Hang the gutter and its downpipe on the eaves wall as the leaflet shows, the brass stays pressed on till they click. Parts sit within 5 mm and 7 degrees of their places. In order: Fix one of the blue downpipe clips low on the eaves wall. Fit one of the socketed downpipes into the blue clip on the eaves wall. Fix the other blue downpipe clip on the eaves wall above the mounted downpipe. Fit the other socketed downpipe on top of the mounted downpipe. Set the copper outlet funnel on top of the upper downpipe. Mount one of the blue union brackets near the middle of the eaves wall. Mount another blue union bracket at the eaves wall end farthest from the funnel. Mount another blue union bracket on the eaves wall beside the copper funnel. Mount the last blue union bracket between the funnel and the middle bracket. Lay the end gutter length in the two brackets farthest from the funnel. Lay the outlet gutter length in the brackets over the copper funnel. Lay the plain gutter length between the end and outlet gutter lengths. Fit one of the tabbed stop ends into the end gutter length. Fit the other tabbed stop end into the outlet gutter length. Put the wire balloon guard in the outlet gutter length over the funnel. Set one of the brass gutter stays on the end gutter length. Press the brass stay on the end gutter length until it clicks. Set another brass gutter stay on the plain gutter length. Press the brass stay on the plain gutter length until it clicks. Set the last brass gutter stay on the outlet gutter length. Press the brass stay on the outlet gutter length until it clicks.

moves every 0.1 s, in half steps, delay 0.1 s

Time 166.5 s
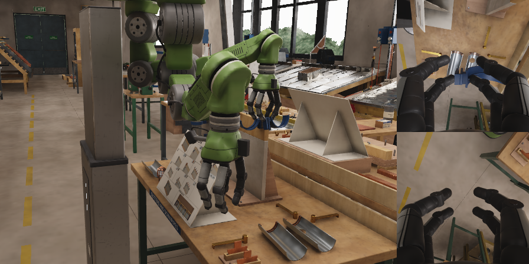C513 R513580434500600500553500585033t518476646i518525647m482524647r482476646e493540505 L558564586500600501586500552040t518528647i518472647m482481647r482519647e488523608

L510486576498476499500
L512484597496470499500
L512482605498468499500e509498539
L513480609498466501500e514496540
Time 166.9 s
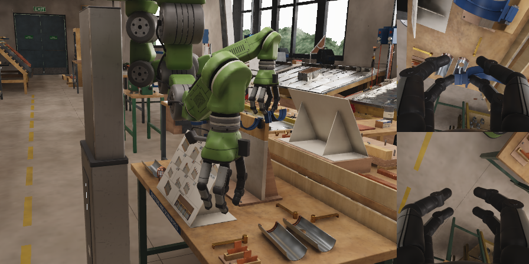C513 R513580433500600500553500585033t518476646i518525647m482524647r482476646e493540504 L562561604501600498574501568040t518528647i518472647m482481647r482519647e488522614

L511482609498466501500
L508482610498466499500
L501486610498466499500
L495486610498464501500
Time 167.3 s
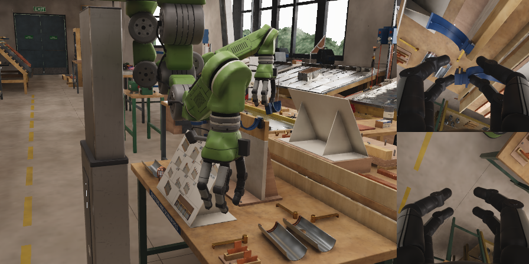C513 R513580433500600500553500585033t518476646i518525647m482524647r482476646e493540504 L565557628501600496554503584040t518528647i518472647m482481647r482519647e491521623

L486488608498464501500
L478492609498464501500
L469494607498464501500
L462496603497464503500
